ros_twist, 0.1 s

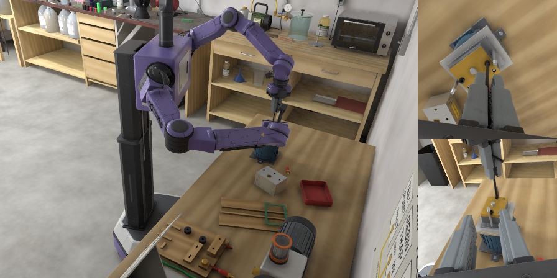R 540 -179 267, -3 95 -31, 100 3 0, 29. L 553 13 237, -1 1 -100, 91 42 0, 8. Base. Camera 451 -1417 934, -11 84 -53, 98 17 6

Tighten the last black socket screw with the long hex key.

right_twist: {linear: {x: 0.000, y: 0.000, z: 0.000}, angular: {x: 0.00, y: 0.00, z: 0.00}}
right_gripper: {position: 0.030}
left_twist: {linear: {x: 0.001, y: 0.004, z: 0.000}, angular: {x: 0.01, y: 0.00, z: -2.03}}
left_gripper: {position: 0.000}
cmd_vel: {linear: {x: 0.000, y: 0.000}, angular: {z: 0.00}}
